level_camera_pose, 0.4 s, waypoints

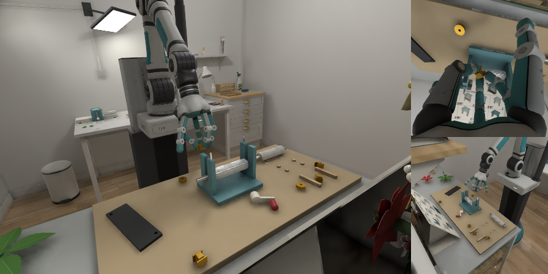R -27 232 587, 17 93 -34, 95 -24 -19, 18, tips 0 -14 146, 95 -31 143, 11 16 146, -10 15 146, -93 -31 143. Base. Camera 373, -2 34 94, 100 6 0
R493558397517593466595476481018t500500500i500500500m500500500r500500500l500500500 B500500500

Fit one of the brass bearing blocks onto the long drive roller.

R497552380507599485593499536003t500517490i499500501m494487493r507488492l504502502
